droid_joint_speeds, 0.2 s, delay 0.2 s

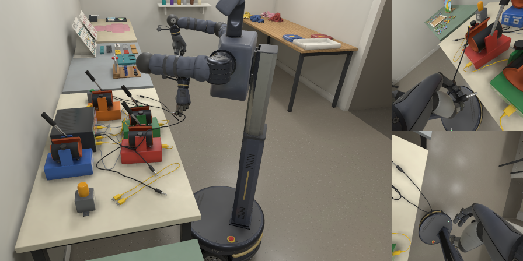R joints 87 70 -77 96 -81 113 -64, 441 -372 1132, -24 63 -74, -14 -78 -62, 28, tips 15 25 124, 24 68 126, 6 68 125, -10 40 66, -22 39 60. L joints 88 -1 -115 109 -85 91 45, 313 8 950, 16 -11 -98, 37 -91 16, 10, tips 15 -33 124, 24 -57 125, 6 -60 125, -10 -43 56, -22 -42 51. Torso joints 797. Base. Camera -131 1376 1711, 20 -83 -52, -96 -26 4

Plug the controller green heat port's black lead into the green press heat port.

[-0.02, 0.01, -0.01, 0.00, -0.01, -0.03, -0.02, 0.71, 0.000, 0.000, 0.000, 0.000, 0.000, 0.000, 0.000, 0.000, 0.000, 0.000, 0.000, 0.000, 0.000, 0.000, 0.000, -0.70, -0.17, 0.16, -0.84, -0.33, 0.41, -0.23, 1.00, 0.000, 0.000, 0.000, 0.000, 0.000, 0.000, 0.000, 0.000, 0.000, 0.000, 0.000, 0.000, 0.000, 0.000, 0.000, 0.009, 0.000, 0.000, 0.00]
